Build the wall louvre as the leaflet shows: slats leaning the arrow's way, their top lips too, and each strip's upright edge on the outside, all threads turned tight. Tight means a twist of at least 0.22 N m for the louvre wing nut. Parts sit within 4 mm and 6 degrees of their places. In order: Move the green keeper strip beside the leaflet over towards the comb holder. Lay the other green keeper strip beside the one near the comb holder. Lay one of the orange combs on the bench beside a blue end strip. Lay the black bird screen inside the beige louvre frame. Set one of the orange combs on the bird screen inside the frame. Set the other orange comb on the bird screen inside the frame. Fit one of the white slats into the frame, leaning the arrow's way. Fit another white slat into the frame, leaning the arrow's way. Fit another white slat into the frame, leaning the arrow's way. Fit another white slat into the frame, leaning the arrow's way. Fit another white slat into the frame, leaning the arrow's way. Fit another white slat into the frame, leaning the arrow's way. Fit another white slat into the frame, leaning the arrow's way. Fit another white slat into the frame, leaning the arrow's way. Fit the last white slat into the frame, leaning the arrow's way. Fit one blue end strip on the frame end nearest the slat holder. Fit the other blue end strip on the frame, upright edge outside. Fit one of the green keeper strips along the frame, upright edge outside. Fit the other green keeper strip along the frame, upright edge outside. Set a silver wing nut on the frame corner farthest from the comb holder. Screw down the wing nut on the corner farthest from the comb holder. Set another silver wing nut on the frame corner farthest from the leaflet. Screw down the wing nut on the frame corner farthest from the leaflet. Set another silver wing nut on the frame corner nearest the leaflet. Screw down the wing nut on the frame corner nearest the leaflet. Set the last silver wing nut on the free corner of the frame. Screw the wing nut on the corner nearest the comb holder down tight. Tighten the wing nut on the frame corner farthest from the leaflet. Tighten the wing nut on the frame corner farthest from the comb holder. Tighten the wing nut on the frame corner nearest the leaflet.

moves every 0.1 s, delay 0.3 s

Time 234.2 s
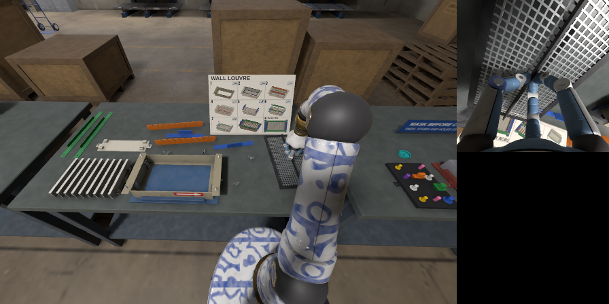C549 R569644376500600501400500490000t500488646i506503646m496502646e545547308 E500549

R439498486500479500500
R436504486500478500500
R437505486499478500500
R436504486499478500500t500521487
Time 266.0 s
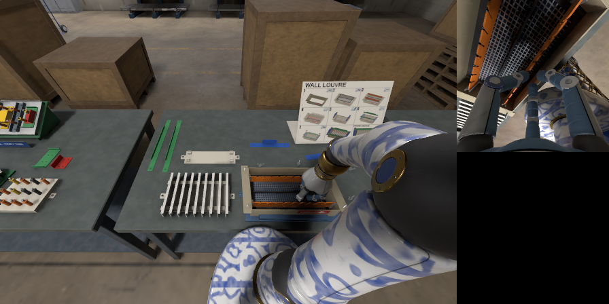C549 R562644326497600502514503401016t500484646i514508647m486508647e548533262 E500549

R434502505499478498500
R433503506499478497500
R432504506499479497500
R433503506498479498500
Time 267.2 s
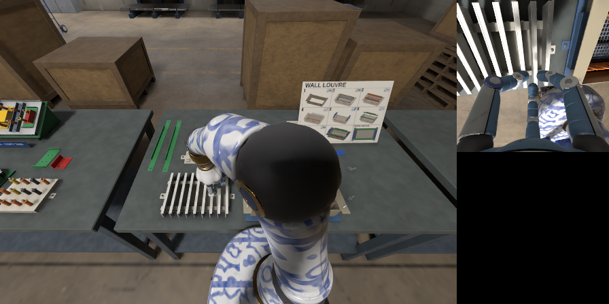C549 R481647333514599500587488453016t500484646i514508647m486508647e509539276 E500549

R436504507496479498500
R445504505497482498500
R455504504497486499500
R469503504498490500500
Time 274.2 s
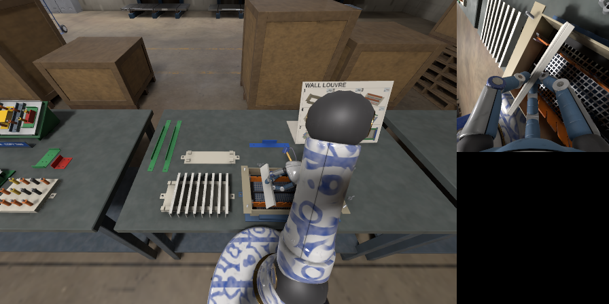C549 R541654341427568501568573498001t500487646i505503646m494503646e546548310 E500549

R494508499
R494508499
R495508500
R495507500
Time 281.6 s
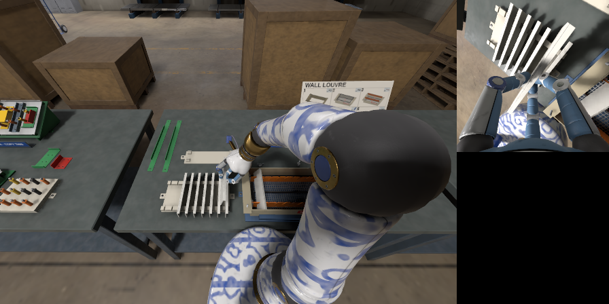C549 R504640340451587501587549499001t500487646i505503646m494503646e534534277 E500549

R568505501500500509500e511517547
R563505501499500509500
R554507501499499508500
R533514500499499505500
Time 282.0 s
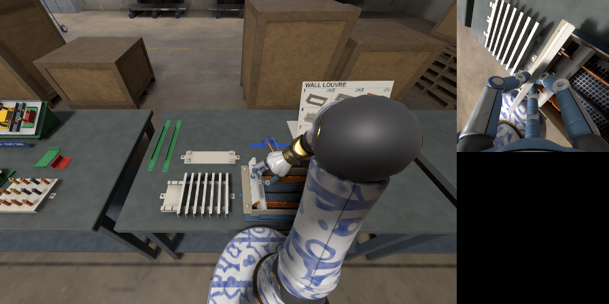C549 R534641340437578501578563500001t500487646i505503646m494503646e538538293 E500549

R513520500499500503500
R499519500
R494515501500500500500
R495508500
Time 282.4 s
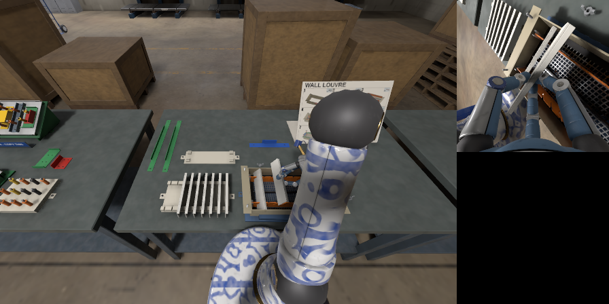C549 R552645340429571500571571499001t500487646i505503646m494503646e546547308 E500549

R498502500
hold
hold
R497504501500500503500
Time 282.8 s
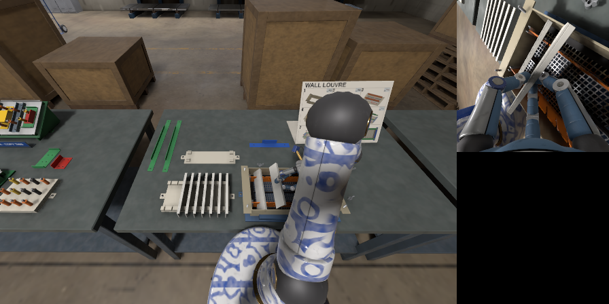C549 R550651340429570500570571499001t500487646i505503646m494503646e547549310 E500549

R495509501499500505500
R493511501
R492511500
R492510500
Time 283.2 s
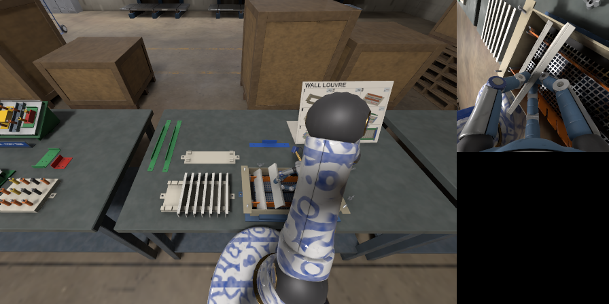C549 R549653341426567499567574499001t500487646i505503646m494503646e548551312 E500549

R494509500
R494508500
R494508500
R495508500
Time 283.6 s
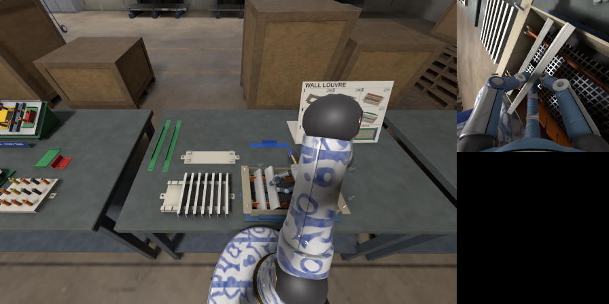C549 R546657341426567499567574499001t500487646i505503646m494503646e547553315 E500549

R495507500
hold
hold
hold
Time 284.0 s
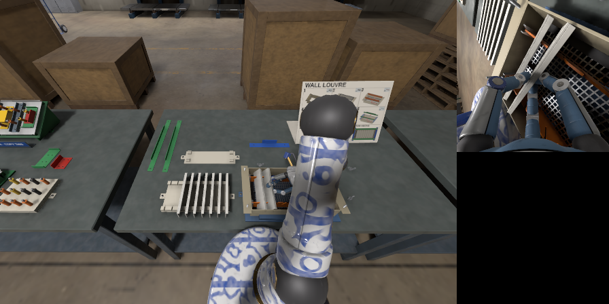C549 R544661341426567500567574499001t500487646i505503646m494503646e547554317 E500549

Rt500511494i486492490m513493491
R500500500500500501500t500502498i498499496m502499496
Rt500492500i511506500m490506500
Rt500489501i516509501m486509501
Rt500489501m487508502
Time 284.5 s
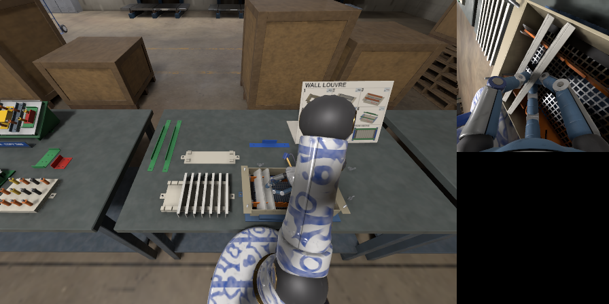C549 R543661341425566500566575499002t500487646i506504645m493504645e547554317 E500549

Rt500494501
Rt500499500
Rm499500500
R504497499
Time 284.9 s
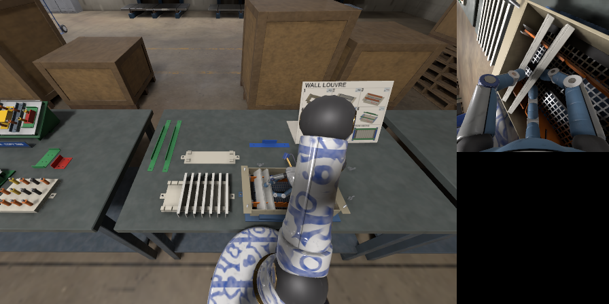C549 R543661341425566500566575499031t500476647i520512647m480512647e547554317 E500549

R511493500
R515489500
R515486500
R507480500500500499500
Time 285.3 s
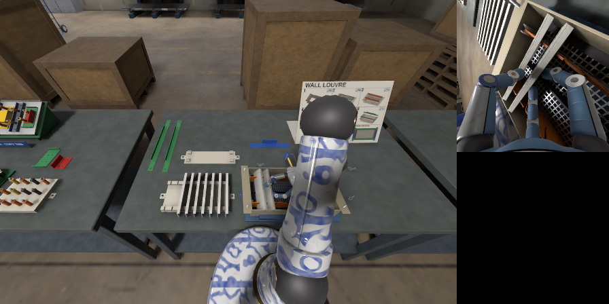C549 R546659341425566500566575499032t500476647i521512647m479512647e548554317 E500549

R495471499500500497500
R474474499500500492500
R450488499500500485500
R434500499500500481500
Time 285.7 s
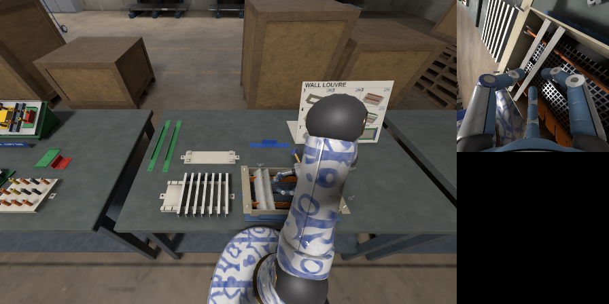C549 R547649341428569500569572499032t500476647i521512647m479512647e547549310 E500549

R430504498500500479500
R431505498500500479500
R430505499500500480500
R429505499500500480500
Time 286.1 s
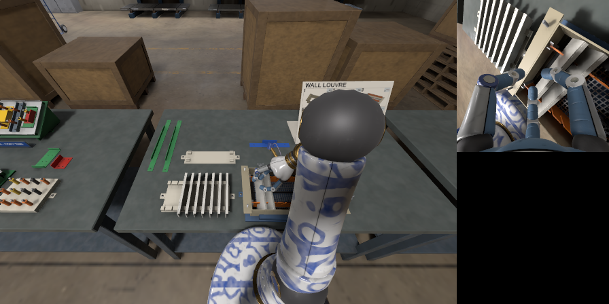C549 R520650340451587499587549499032t500476647i521512647m479512647e533537290 E500549

R429505498501500480500e464504493
R428505498501501480500
R428506497500501479500
R431507497500501480500
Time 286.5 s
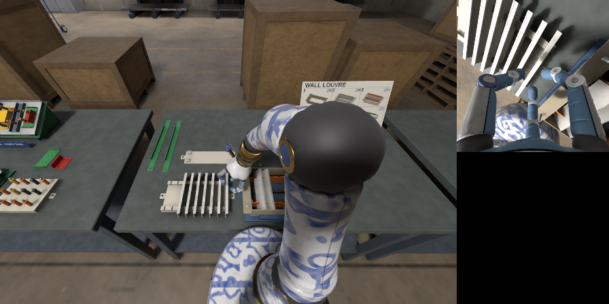C549 R494652340477597499597523500032t500476647i521512647m479512647e521536282 E500549

R435507498501500482500
R447508498501500485500
R462511498500500489500
R477514499500500494500
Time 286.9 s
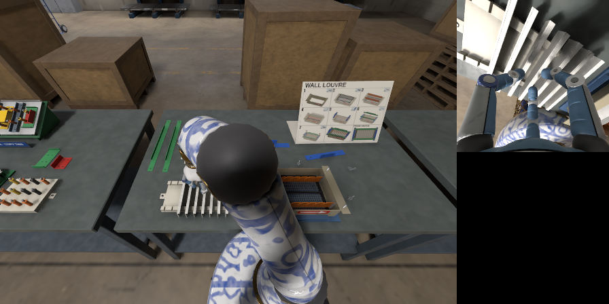C549 R465655340507600500600493500032t500476647i521512647m479512647e496546282 E500549

R487516500500500497500
R494516499
R498515500
R501510500
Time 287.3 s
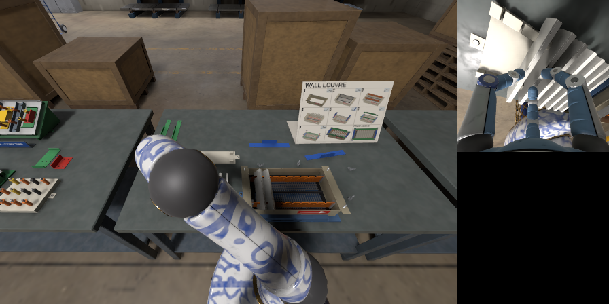C549 R453662339520598500598480500032t500476647i521512647m479512647e483556284 E500549

R501504500500500500500
hold
R500500500
hold
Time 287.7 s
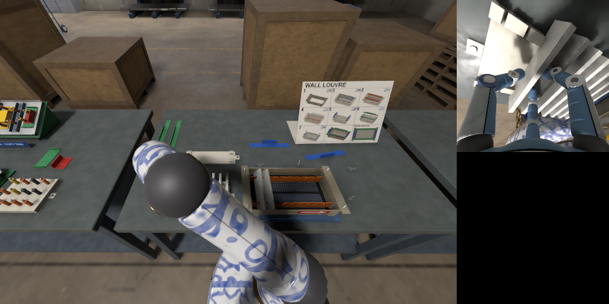C549 R453665339520598500598480499032t500476647i521512647m479512647e481559285 E500549

Rt500505500i495497500m504498500
R500500500500500502500
Rt500505500i495497500m504497500
R500500501500500502500t500505500i495497500m504497500
R499500500500501504500t500505500i495497500m504497500
R500500500500501507500t500505500i495497500m505498500
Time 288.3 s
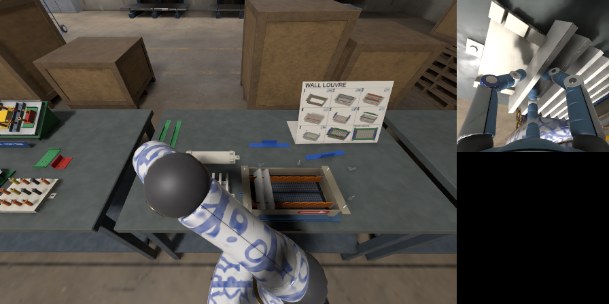C549 R453665339518598500598482499023t500481647i517510647m483510647e481558285 E500549

R501501500500500510500t500505500i495497499m505498500
R501501500501500512500t500500499i494497500m505497500
R501500500501500513500t500499500i495497500m505497500
R501500500500500512500i495496500m505497500
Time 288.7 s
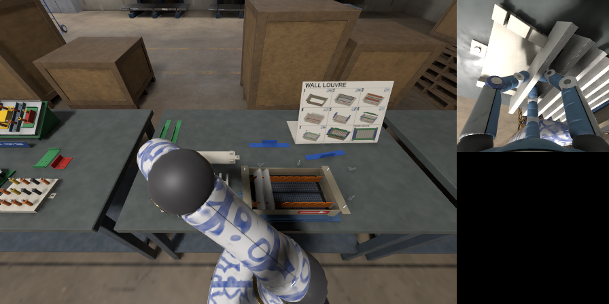C549 R453666339511599500599489499013t500486647i512507647m487508647e485555286 E500549

R502500501500500512500i495496499m505497499
R502500501500500511500t500503499i496497498m503498498
R501497500500500508500t500509496i490494493m510494494
R500493500500500504500t500513494i484491489m515492490
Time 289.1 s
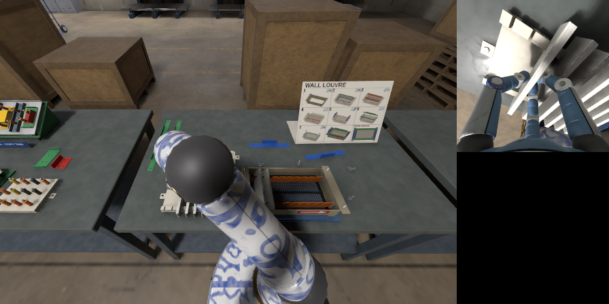C549 R452666339492600500600508499005t500485647i507504648m492505647e493550288 E500549

R500483500500500502500t500514493i483490488m517491489
R500471500
R500461499
R501456500
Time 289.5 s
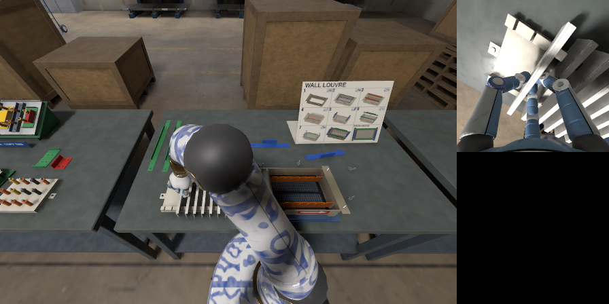C549 R453664339483598501598517499001t500488646i505503647m494503646e498547288 E500549

R509457500499500501500
R523461501499500503500
R541473501500500506500
R557489501500500508500
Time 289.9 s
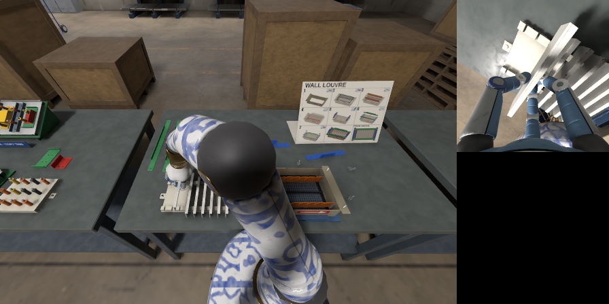C549 R453647339482598501598518499000t500488646i505502646m494503646e506541282 E500549

R566500501500500510500
R569503502500500510500
R568503502500499510500
R568504501499499509500
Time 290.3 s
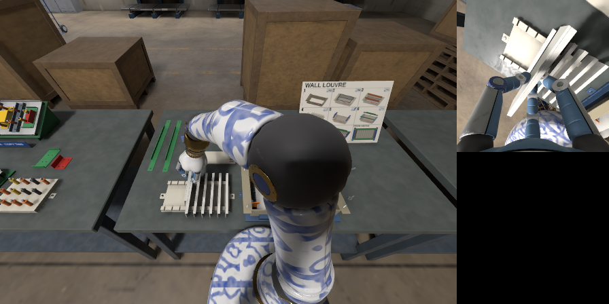C549 R472638339471596501596529499000t500488646i505502646m494503646e524535277 E500549

R569504501499500509500
R569504502500500510500
R569504502500499510500
R569504502499499509500e500510536
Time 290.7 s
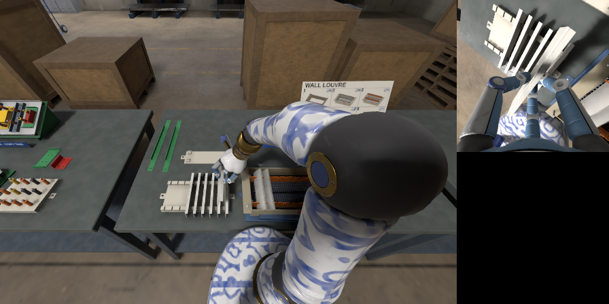C549 R502639340456590500590544499000t500488646i505502646m494503646e533533275 E500549

R569505502499500509500e503515546
R569505501499500509500e512520553
R566505501500499509500
R559505501500499508500
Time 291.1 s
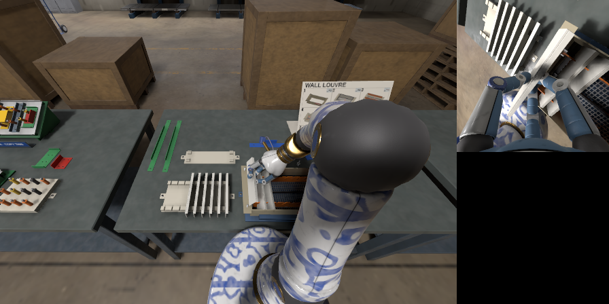C549 R534640340441580501580559499000t500488646i505502646m494503646e536537289 E500549

R543510501499500507500
R522518500499500505500
R504520500
R495517500
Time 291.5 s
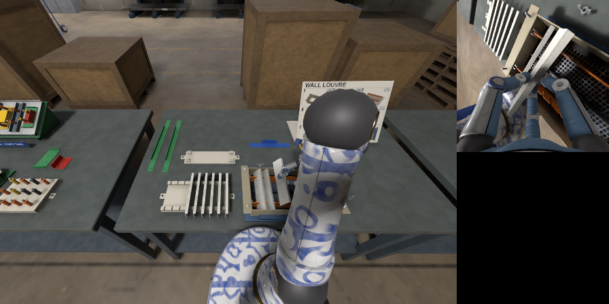C549 R559643340430572501572570499000t500488646i505502646m494503646e546548309 E500549

R493511500500500500500
hold
hold
hold
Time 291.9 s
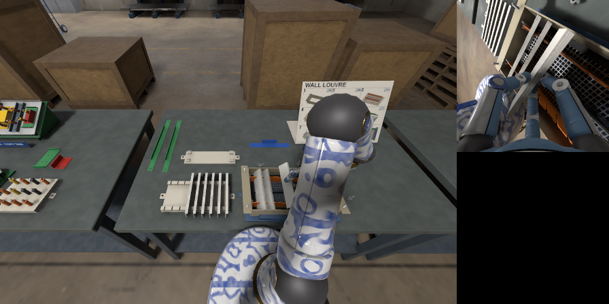C549 R559650340429570500570571499000t500488646i505502646m494503646e549552314 E500549

R496504504498499495500
R493508507497499491500
R491511505498499493500
R491512501
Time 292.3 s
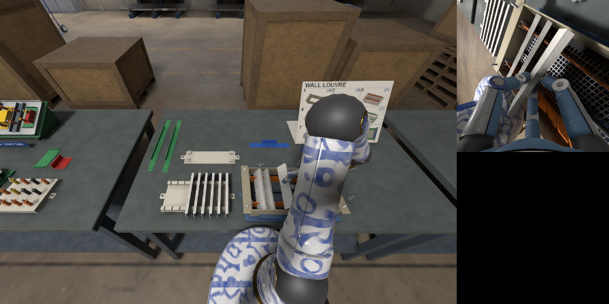C549 R558651341431572499572569499000t500488646i505502646m494503646e547552314 E500549

R492511500
R493510500
R493509500
R494509500
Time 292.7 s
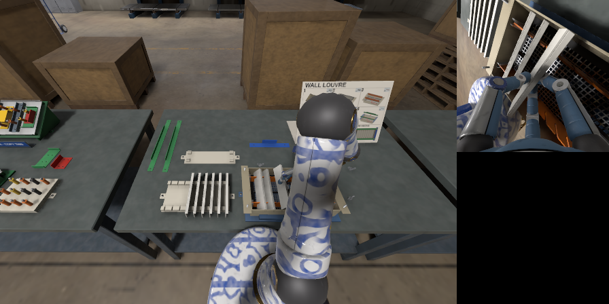C549 R554656342435576497576565498000t500488646i505502646m494503646e544552315 E500549

R494508500
R495507500
R497504500
hold
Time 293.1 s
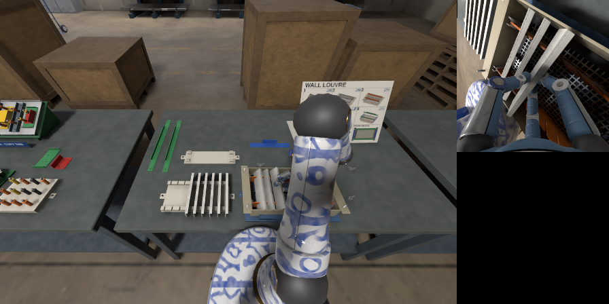C549 R552660342435576497576565498000t500488646i505502646m494503646e543553317 E500549

R500500499
hold
Rt500509496i487493492m512494493
Rt500503499i496498498m504498498
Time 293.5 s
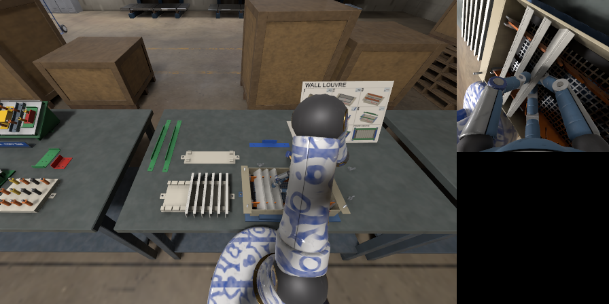C549 R550662342435576497576565498000t500488646i505502646m494503646e543554317 E500549

Rt500499500i501500500m499500500
Ri501501500m499501500
Rt500499499i501501499m499501499
Rt500498499i502501499m498501499
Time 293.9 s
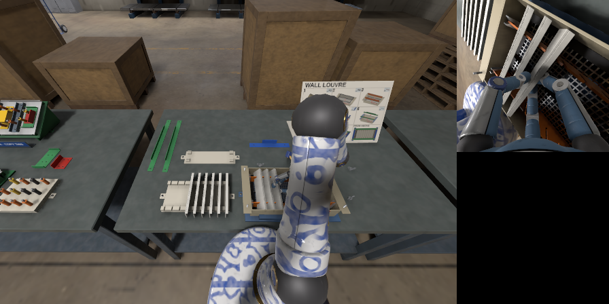C549 R550662342435576497576565498001t500487647i505503647m494503646e543554317 E500549

Rt500494500i506503500m494503500
Rt500489500i512507500m488507500
Ri512507500m488507500
Rt500492500i509505500m492505500
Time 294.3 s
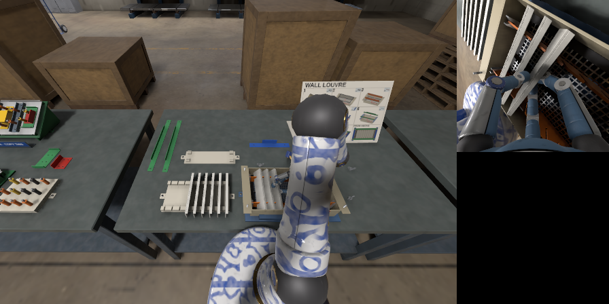C549 R550662342435576497576565498006t500485646i508504646m491505646e543554317 E500549

Rt500493501
hold
R500499500t500494502
R506494501e499501501
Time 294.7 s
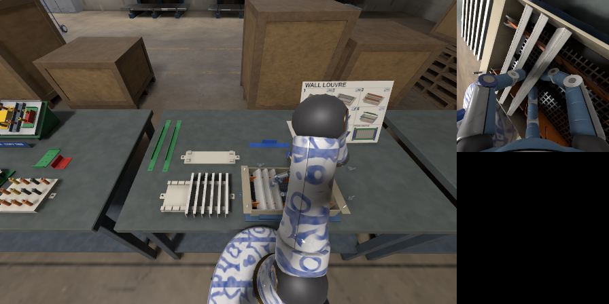C549 R551662342435576497576565498032t500476645i520512646m479512646e543554317 E500549

R512489501
R514486500t500503500
R511483500t500505499
R501475500500500499500t500505499
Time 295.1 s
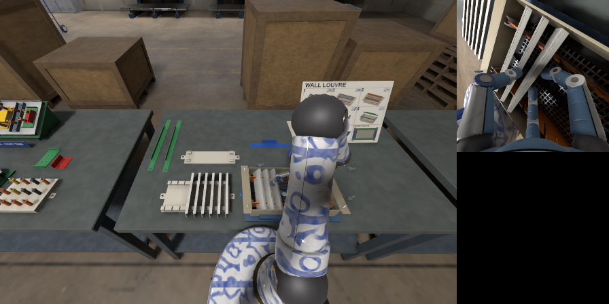C549 R553659342435576497576565498036t500470647i521512646m479512646e543554317 E500549

R487469500500500496500t500503500
R463480498500500490500
R442496498500500485500
R432503498500500483500
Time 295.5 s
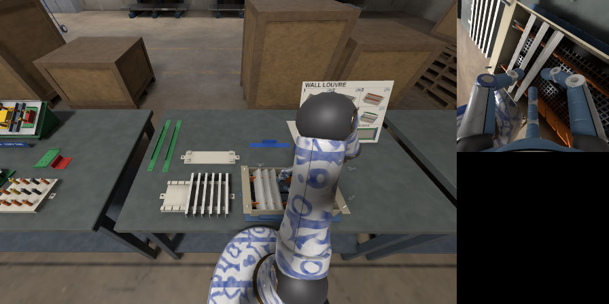C549 R552648342439579498579561498032t500476647i521512646m479512646e541547309 E500549

R430504497500500482500
R430505497501500482500
R429505497501500482500
R430506497501500482500e471501484
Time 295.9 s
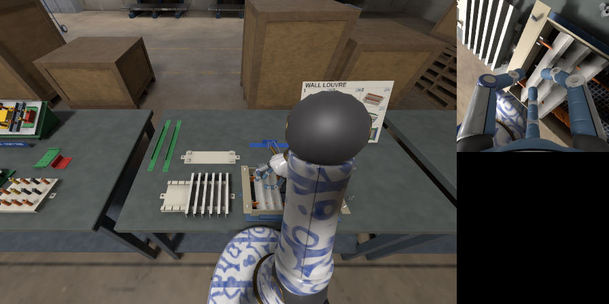C549 R523650341462593497593538498032t500476647i521512646m479512646e529537289 E500549

R430506497501500482500e459507491
R428506496501501482500
R429506496501501483500
R434507496500500484500
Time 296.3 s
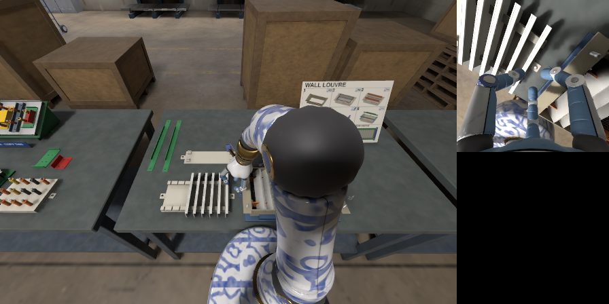C549 R498652341487599498599513499032t500476647i521512646m479512646e516537281 E500549

R441507497500500485500
R455510497501500489500
R471513498501500493500
R484515500500501496500
